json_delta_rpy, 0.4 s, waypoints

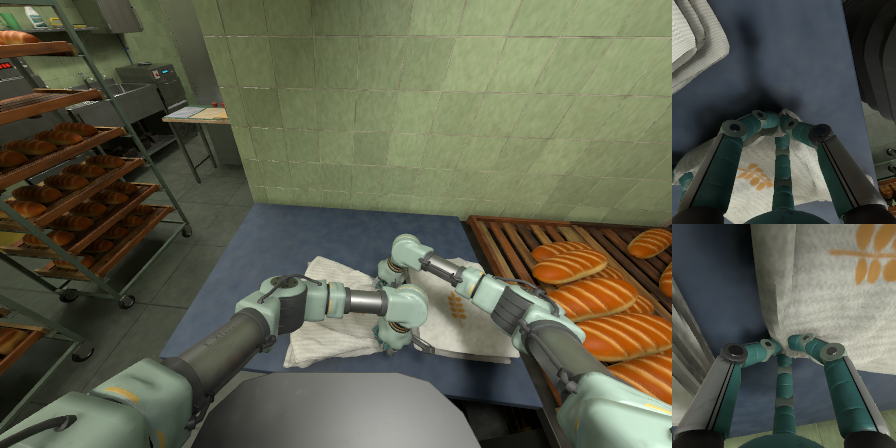R 565 -171 31, 16 13 -98, 57 80 20, 4, tips 0 -10 146, 11 6 147, -6 4 148. L 362 -150 31, 1 7 -100, -99 10 0, 4, tips 0 1 147, 11 -9 147, -12 -9 146. Base. Head 0 42. Camera 110 -2 743, 74 0 -67, 0 -100 0

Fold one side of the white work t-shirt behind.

{"right": {"position": {"x": 0.0, "y": -0.2, "z": -0.3}, "grip": 0.29, "thumb": {"thumb_x": 0.0, "thumb_y": 30.3, "thumb_z": -21.9}, "index": {"index_x": -36.0, "index_y": -20.1, "index_z": -33.0}, "middle": {"middle_x": 39.0, "middle_y": -23.3, "middle_z": -39.6}}, "left": {"position": {"x": -1.2, "y": -1.1, "z": 2.9}, "rotation": {"roll": 0.9, "pitch": 0.0, "yaw": -0.1}, "grip": 0.48, "thumb": {"thumb_x": 0.0, "thumb_y": 44.4, "thumb_z": -1.3}, "index": {"index_x": 28.7, "index_y": -14.6, "index_z": -1.4}, "middle": {"middle_x": -27.7, "middle_y": -13.7, "middle_z": -0.3}}, "base": {"forward": 0.0, "left": -0.2, "turn_left": 0.0}}
